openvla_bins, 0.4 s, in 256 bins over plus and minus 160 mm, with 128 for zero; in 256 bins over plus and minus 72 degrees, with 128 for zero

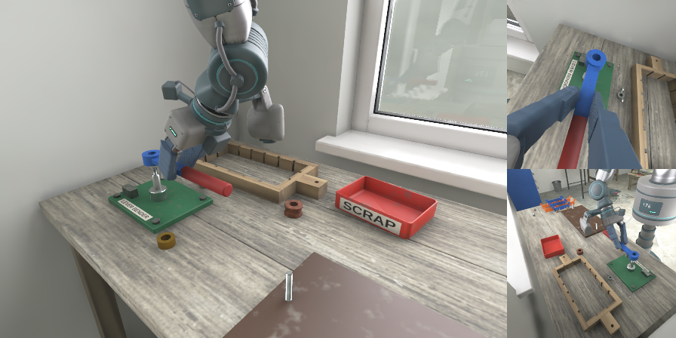R -131 -6 570, -45 54 71, 67 -33 67, 21. Camera 333, -3 -91 -42

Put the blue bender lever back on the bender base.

128 140 134 127 128 127 0
